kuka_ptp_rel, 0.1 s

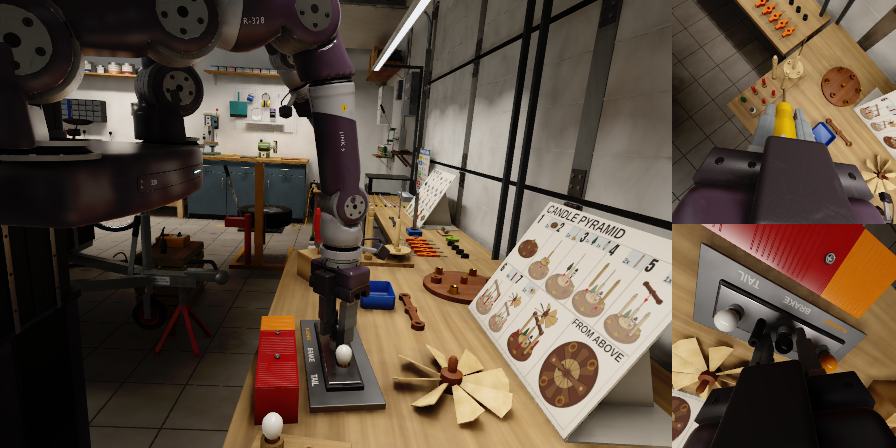R joints -29 71 -5 103 0 11 163, 407 1 56, 0 0 -100, -72 70 0, 34. L joints 40 -3 22 123 -5 -2 5, 373 454 382, 48 40 -78, 65 -76 0, 27. Torso joints 872. Base. Camera 388 -634 386, 1 98 -22, 100 0 5

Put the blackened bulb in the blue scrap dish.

R: PTP_REL {A1 0.05, A2 -0.12, A3 0.10, A4 0.26, A5 0.51, A6 -0.54, A7 -0.56}
R: GRIP(28.1)
L: GRIP(0.0)
